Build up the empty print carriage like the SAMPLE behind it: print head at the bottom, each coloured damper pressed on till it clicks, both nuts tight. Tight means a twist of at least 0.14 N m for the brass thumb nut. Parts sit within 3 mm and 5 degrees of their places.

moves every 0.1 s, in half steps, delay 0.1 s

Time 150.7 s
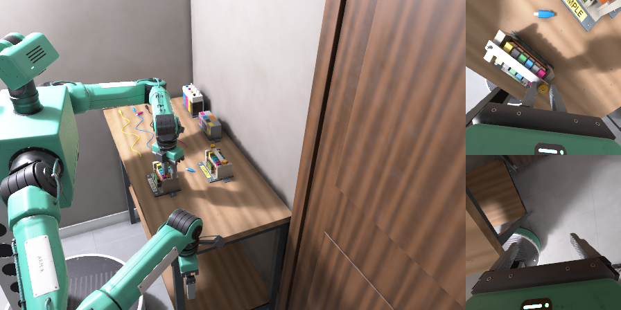C534 R474731429500600500526500403110e417687356 L447717532500600500592500460028e420675621

L496498500500444500500
hold
L498498501500496500500
hold
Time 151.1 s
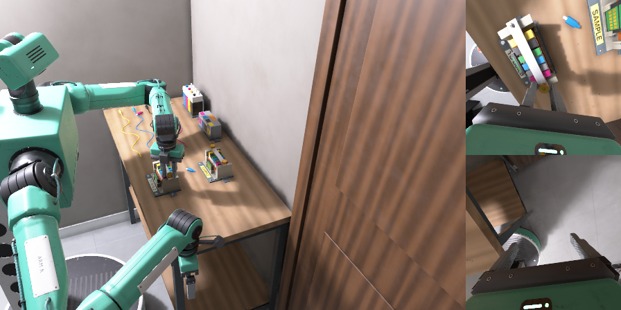C534 R474731429500600500526500403110e417687356 L447717532500600500599500484028e420675621

hold
L498498501500536500472
L498498501500574500500
L496498502500600500500e500486504
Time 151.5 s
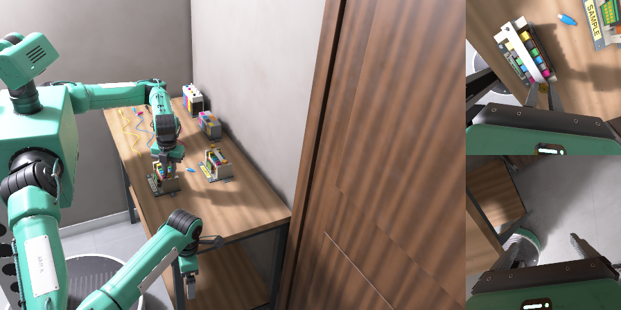C534 R474731429500600500526500403110e417687356 L447717532500600500592500460019e421675621

L496498502500608500500
L498498501500612500500
L498498501500614500500
L498498501500614500500
